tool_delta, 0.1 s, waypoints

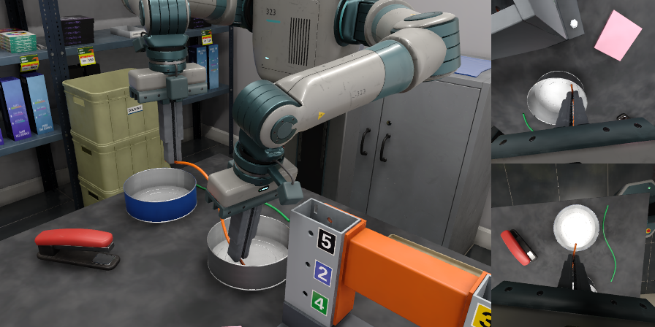R -133 350 764, -1 100 0, 84 1 55, 4. L -5 438 589, -14 97 19, -80 0 -59, 4. Camera 493, 1 43 90, 100 -1 0

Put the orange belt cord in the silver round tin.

R500501510500500500496 L505499520500500500496
